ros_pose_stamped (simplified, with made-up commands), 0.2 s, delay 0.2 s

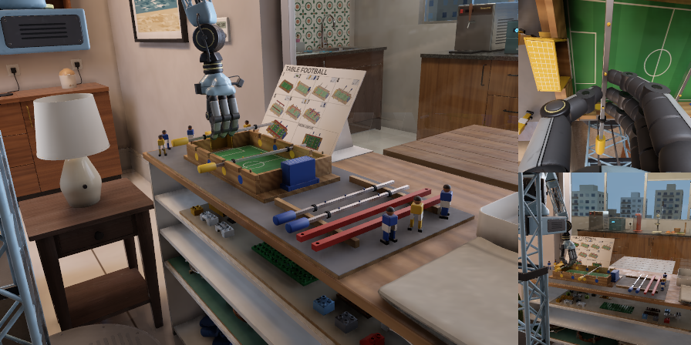R 569 130 110, 0 -8 -100, 7 -99 8, 2, tips 0 -15 176, 30 11 178, 0 11 178, -30 10 178. Base. Camera 53 -1098 420, 44 84 -32, 88 -48 -6
pose: {position: {x: 0.5690, y: 0.1300, z: 0.1100}, orientation: {x: 0.999, y: 0.033, z: 0.001, w: 0.039}}
gripper: {position: 0.0019}
thumb: {thumb_x: 0.0000, thumb_y: -0.0146, thumb_z: 0.1756}
index: {index_x: 0.0303, index_y: 0.0105, index_z: 0.1780}
middle: {middle_x: 0.0000, middle_y: 0.0106, middle_z: 0.1776}
ring: {ring_x: -0.0303, ring_y: 0.0100, ring_z: 0.1783}
base: {forward: 0.0000, left: 0.0000, turn_left: 0.000}

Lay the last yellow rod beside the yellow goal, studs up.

pose: {position: {x: 0.5691, y: 0.1347, z: 0.0962}, orientation: {x: 0.999, y: 0.033, z: 0.001, w: 0.036}}
gripper: {position: 0.0000}
thumb: {thumb_x: 0.0000, thumb_y: 0.0131, thumb_z: 0.1609}
index: {index_x: 0.0303, index_y: -0.0057, index_z: 0.1710}
middle: {middle_x: 0.0000, middle_y: -0.0018, middle_z: 0.1717}
ring: {ring_x: -0.0303, ring_y: -0.0063, ring_z: 0.1709}
